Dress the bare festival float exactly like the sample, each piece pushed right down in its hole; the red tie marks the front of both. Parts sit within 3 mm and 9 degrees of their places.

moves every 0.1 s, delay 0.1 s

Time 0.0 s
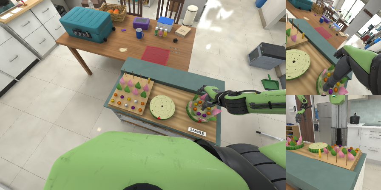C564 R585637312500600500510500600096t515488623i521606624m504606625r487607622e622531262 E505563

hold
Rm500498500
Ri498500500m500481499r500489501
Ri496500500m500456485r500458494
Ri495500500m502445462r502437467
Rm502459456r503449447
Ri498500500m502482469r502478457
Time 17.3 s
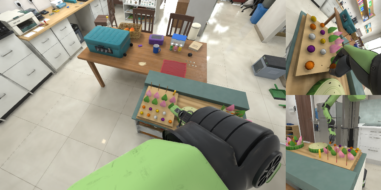C558 R564698330528594518442501581009t515533624i515571625m506544567r490541559e598607252 E472558

R553497513499505500500m500501498
R552500513499507501500i501490498m500501498r500501499
R548503512500508502500r500501499
R539505509501509502500t501510497
R527508507501508502500i501489498
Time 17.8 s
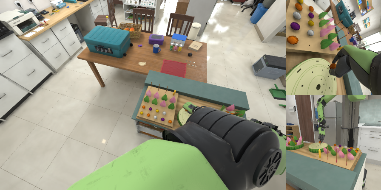C558 R590696335529594515448502585010t515533624i515571625m506545563r490542557e606595261 E472558

R515508504501506501500t501511497
hold
R501501501500501500500i501488497
Rt501511497
hold
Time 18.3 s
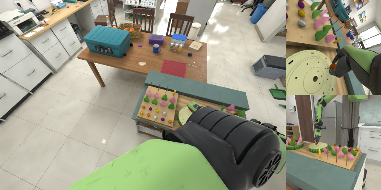C558 R600698338528595513456500590009t515533624i515571625m506545563r490543556e605597263 E472558

R499501500500501500500t501512496
R498503500t501513496i502488497
R498505501500502500500i502487497
R499505501500503500500t501513496
R500504501500503500500
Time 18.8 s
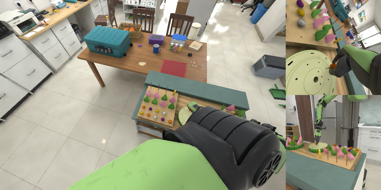C558 R600700338528595513458500591009t515533624i515570625m506545563r490543556e604599262 E472558

R500504501500502500500t501514496
R501504501500502500500i501486497
R500504501500502500500
R500504501500502500500
R499505500500502500500
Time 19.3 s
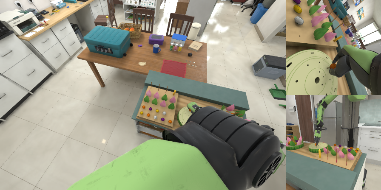C558 R600702338528595512462500593009t514533624i515570625m506545563r490543556e602601262 E472558

R500506500
R500506500500502500500
R500506500
R499506500500502500500
R500506501
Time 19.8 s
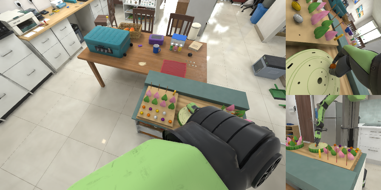C558 R600705338529595511465500594009t514533624i514570625m506545563r490543556e600604262 E472558

R500506501500501499500
hold
R500503501500501500500
R501500501500500500500
hold
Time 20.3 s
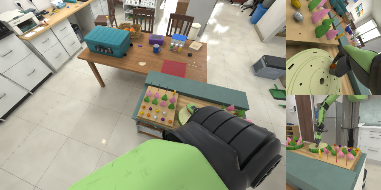C558 R600707339529595511467500594009t515533624i514570625m506545563r490543556e598607262 E472558

hold
hold
hold
hold
R501501500t500509497i501491498
Rt500501500i500499500
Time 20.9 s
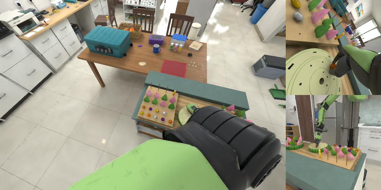C558 R600706338530595511467500594009t515533624i515570625m506545563r490543556e598606262 E472558

Rt500499500i500501500
Rt500498500i500503500
Rt500497500i500503500
Rt500492500i500505500m500500502r500499502
Rt500491500m500499506r500499505
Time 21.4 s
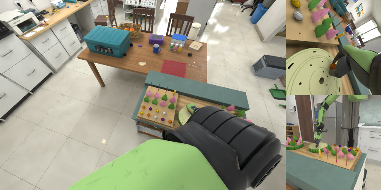C558 R600707338530595511467500594014t515530624i514574625m506545563r490543556e598606262 E472558

Ri501500500m500500506r500499505
Ri500496500m500500506r500499506
Ri500496500m500500505r500499505
Rm500499504r500499504
Rm500500502
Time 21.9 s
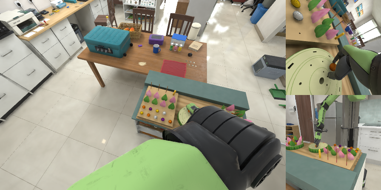C558 R600707338529595511467500594022t515522624i515573625m506544572r490541564e598606262 E472558

R500496500m500500502
R500489500r500500501
R499483500499500500500
R497480500499498500500
R490481499499497499500
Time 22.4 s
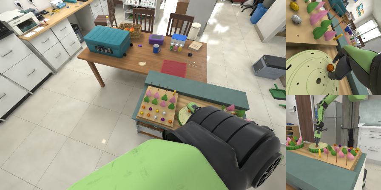C558 R600702338529595510466501594022t515522624i515573625m506543574r490540566e601603262 E472558

R477486499499496499500
R463491498499495498500
R452495497500496498500
R446497497500497499500
R443498497500497500500
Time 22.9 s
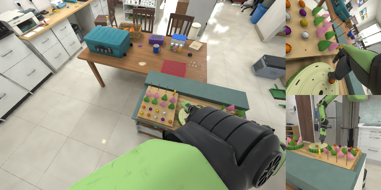C558 R583696338531595510460503592022t515522624i515573625m506543574r490541566e603601261 E472558

R444499497500497500500
R444500497499496500500
R444500497499495500500
R443500496499494501500
R443500496499493501500
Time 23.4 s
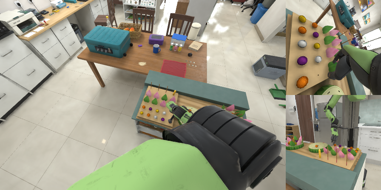C558 R554696337530595512453504588022t515522624i515573625m506543574r490541566e588616254 E472558

R444500496499492502500
R444500497499492502500
R444500497499492503500
R443500497499492503500
R443500496499492504500
